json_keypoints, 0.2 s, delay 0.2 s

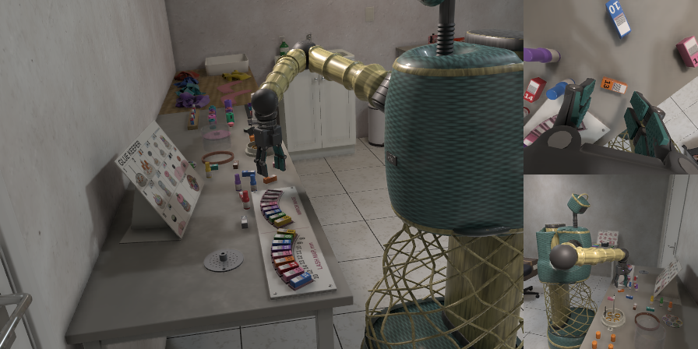R 485 -314 856, 0 1 -100, -93 -37 0, 61. Base. Camera 790 1151 1449, -17 -91 -38, -97 22 -9
{"arm": {"points": [485.4, -315.4, 975.9, 522.6, -299.0, 856.0, 447.4, -328.5, 855.8]}, "base": [0.0, 0.0, 0.000]}

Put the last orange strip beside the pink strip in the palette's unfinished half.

{"arm": {"points": [485.1, -315.8, 964.6, 522.5, -299.6, 844.8, 447.1, -328.6, 844.6]}}
